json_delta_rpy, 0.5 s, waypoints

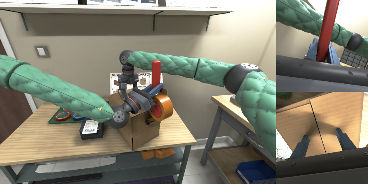R 832 68 231, 0 0 -100, 55 -83 0, 69. L 644 -73 366, 54 -75 38, -82 -56 7, 22. Base. Camera 155 2 572, 90 1 -44, 2 -100 0

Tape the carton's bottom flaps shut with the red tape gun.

{"right": {"position": {"x": 0.7, "y": 0.1, "z": -5.5}, "rotation": {"roll": 0.1, "pitch": 0.1, "yaw": -0.1}, "grip": 0.64}, "left": {"position": {"x": 11.3, "y": 8.2, "z": 1.0}, "rotation": {"roll": 0.3, "pitch": 0.3, "yaw": 0.2}, "grip": 0.00}, "base": {"forward": 0.0, "left": -0.1, "turn_left": 0.0}}
